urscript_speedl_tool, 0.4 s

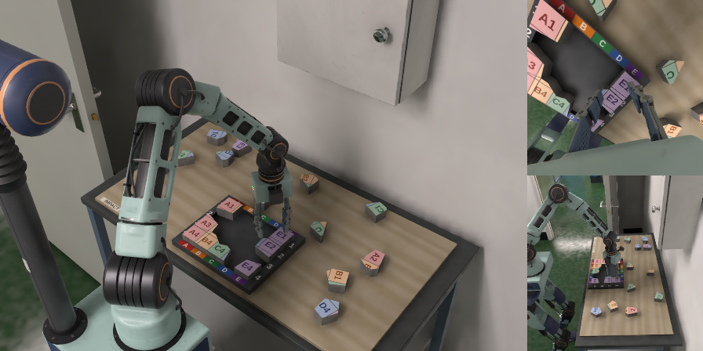R -13 1186 1175, 0 100 0, 97 0 26, 57. Base. Camera 2094, -2 65 76, 100 3 0

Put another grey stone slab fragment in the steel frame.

speedl(in_tool([0.023, 0.235, 0.003, -0.01, 0.01, 0.99]), a=5)
rq_move(150)
set_base([0.000, 0.000, 0.000])
